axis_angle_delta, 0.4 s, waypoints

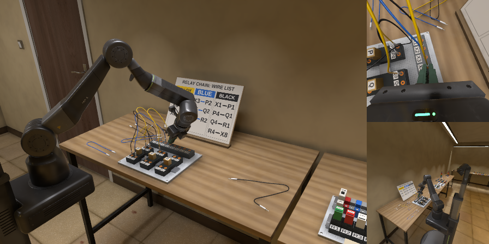R 551 -232 62, 11 57 -81, 99 -17 1, 4. Base. Camera -372 -1022 677, 73 56 -39, 59 -80 -5

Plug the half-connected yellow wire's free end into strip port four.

position: 0.1 0.1 -0.1; rotation: -0.90 0.41 -0.11 0.9; gripper: 0.0
base: 0.0 -0.1 0.0
